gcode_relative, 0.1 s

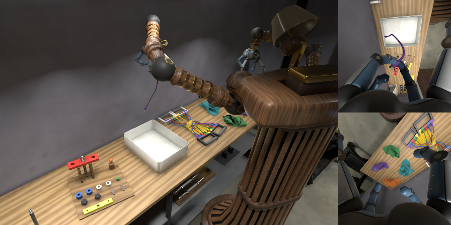R 571 -152 526, 0 0 -100, 88 47 0, 163, tips 0 -148 155, 79 1 179, 0 35 132, -80 0 179. L 512 600 616, 0 0 -100, -36 -93 0, 163, tips 0 149 155, 3 -1 171, 0 -34 132, -23 1 182. Base. Camera -803 904 1170, 80 -26 -54, -28 -96 5

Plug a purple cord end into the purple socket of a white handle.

T1 G91 G1 X-0.5 Y0.2 Z0.2 A0.0 B0.0 C0.0 S162.7
T2 G91 G1 X-0.5 Y0.2 Z0.1
M100 (base) 12.2 -22.4 0.0
